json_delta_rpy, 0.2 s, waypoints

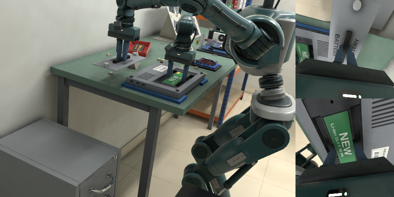R 313 157 32, 0 1 -100, 98 -18 0, 52. L 517 262 107, -1 0 -100, 98 -18 0, 13. Base. Camera 115 1403 461, 22 -89 -39, -95 -29 12

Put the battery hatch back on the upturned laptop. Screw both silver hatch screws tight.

{"right": {"position": {"x": 0.0, "y": 0.0, "z": 0.5}, "grip": 0.57}, "left": {"position": {"x": -0.2, "y": -0.1, "z": 0.6}, "grip": 0.00}, "base": {"forward": 0.0, "left": 0.2, "turn_left": 0.0}}
